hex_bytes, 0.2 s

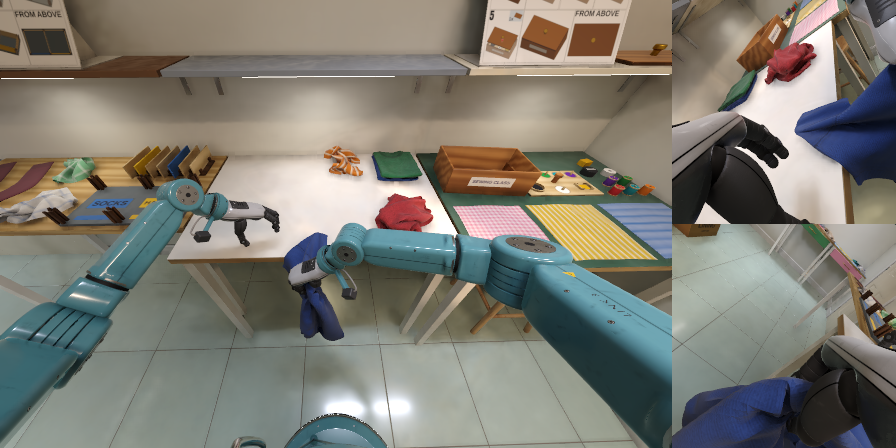R -75 551 280, 0 100 0, -100 0 6, 0, tips -5 47 118, 19 35 119, 8 49 126. L -211 476 419, 7 100 5, -82 9 -56, 73, tips 15 -3 124, 21 -91 125, 4 -91 125. Base. Head -1 46. Camera 1339, 0 72 70, 100 0 0

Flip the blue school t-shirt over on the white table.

7E97F380680380080CFFF8008008008008008008008008008287C08087E87F98563CE800800800800800800800800800800800800800800
